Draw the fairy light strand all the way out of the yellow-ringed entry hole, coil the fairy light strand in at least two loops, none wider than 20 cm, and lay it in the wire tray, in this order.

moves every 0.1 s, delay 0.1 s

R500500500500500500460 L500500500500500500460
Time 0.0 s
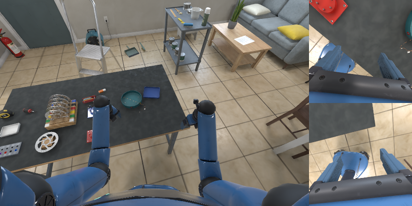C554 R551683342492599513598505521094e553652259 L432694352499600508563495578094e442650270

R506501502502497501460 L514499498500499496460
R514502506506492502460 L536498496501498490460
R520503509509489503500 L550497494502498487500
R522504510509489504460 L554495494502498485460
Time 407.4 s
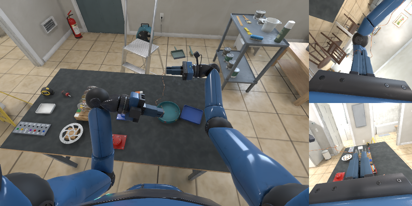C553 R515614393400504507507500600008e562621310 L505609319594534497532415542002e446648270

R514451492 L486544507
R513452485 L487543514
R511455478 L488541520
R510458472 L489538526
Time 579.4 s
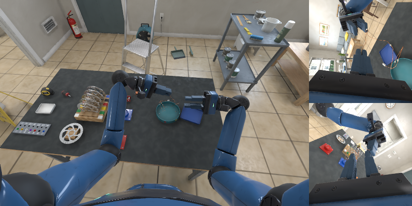C553 R533621345401506509500415552024e563646269 L517619356594534496466593487002e451639290

R500503511484503498500 L500500500
R500503511484503498500
R500503510484503499500
R500503510484503499500
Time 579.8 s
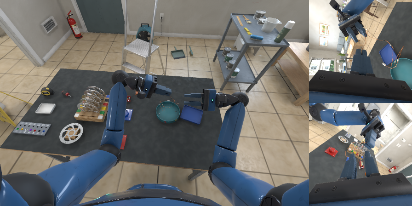C553 R533623349401511512501430572024e564645273 L517619356594534496466593487002e451639290

R500503511484504499500
R500503511484504499500
R500503510484503498500
R500503510484503498500
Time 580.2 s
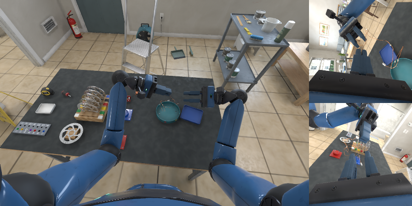C553 R533624354402515514504450587024e564644276 L517619356594534496466593487002e451639290

R500503510484503499500
R500503510484503499500
R500503511484503498500
R500503510484503499500
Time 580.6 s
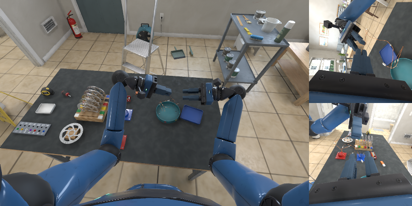C553 R533626359403521513507473596024e565642280 L517619356594534496466593487002e451639290

R500503510484503499500
R500503510484504498500
R500502508487503499500
R500501504
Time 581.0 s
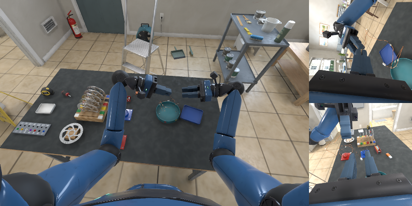C553 R533627363404526512512497599024e566639284 L517619356594534496466593487002e451639290

hold
R500500499500500500500
hold
hold
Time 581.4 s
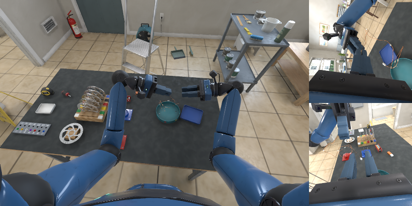C553 R533627364404526512512500599024e566639285 L517619356594534496466593487002e451639290

hold
hold
hold
hold
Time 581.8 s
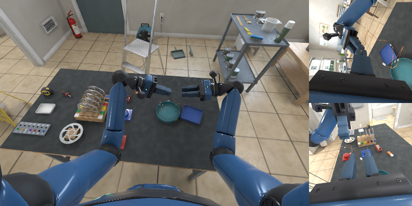C553 R533627364404526512512500599024e566639285 L517619356594534496466593487002e451639290

hold
hold
hold
hold
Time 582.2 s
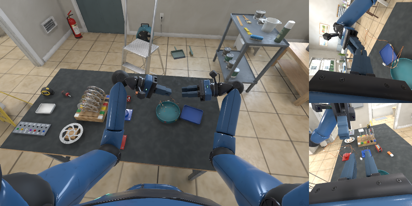C553 R533627364404526512512500599024e566639285 L517619356594534496466593487002e451639290

hold
hold
hold
hold
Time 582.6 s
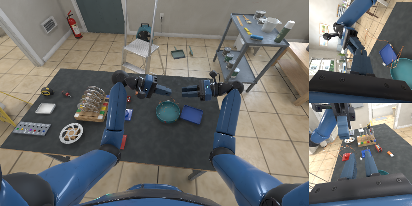C553 R533627364404526512512500599024e566639285 L517619356594534496466593487002e451639290

hold
hold
hold
hold
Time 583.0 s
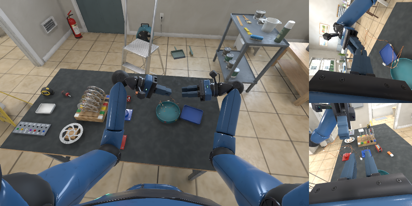C553 R533627364404526512512500599024e566639285 L517619356594534496466593487002e451639290

hold
hold
hold
hold
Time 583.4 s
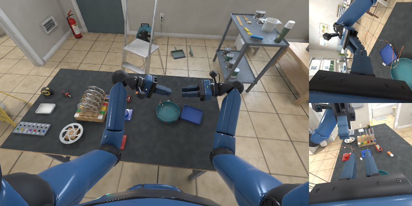C553 R533627364404526512512500599024e566639285 L517619356594534496466593487002e451639290

hold
hold
hold
hold
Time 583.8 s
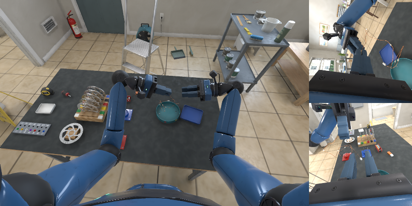C553 R533627364404526512512500599024e566639285 L517619356594534496466593487002e451639290

hold
hold
hold
hold
